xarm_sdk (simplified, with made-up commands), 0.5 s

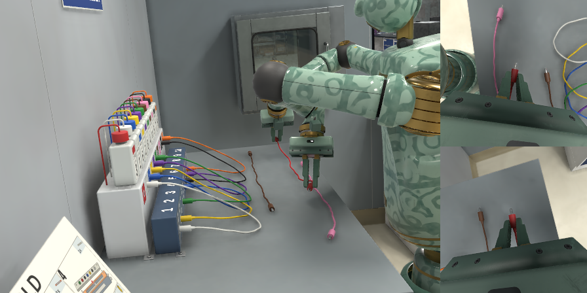R 498 -465 70, 13 -47 -87, -97 -26 -1, 12. L 345 28 69, 4 49 -87, 100 -7 0, 12. Base. Camera 246 1250 504, 25 -93 -25, -97 -24 -9
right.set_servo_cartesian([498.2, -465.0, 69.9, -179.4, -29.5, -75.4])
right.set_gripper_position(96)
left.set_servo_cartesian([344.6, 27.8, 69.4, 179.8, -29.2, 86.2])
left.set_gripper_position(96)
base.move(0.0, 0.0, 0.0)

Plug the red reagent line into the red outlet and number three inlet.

right.set_servo_cartesian([505.5, -389.8, 126.5, -177.0, -28.3, -55.8])
right.set_gripper_position(2)
left.set_servo_cartesian([367.3, 53.8, 127.7, 178.1, -29.0, 71.0])
left.set_gripper_position(2)
base.move(0.1, 0.1, 0.0)
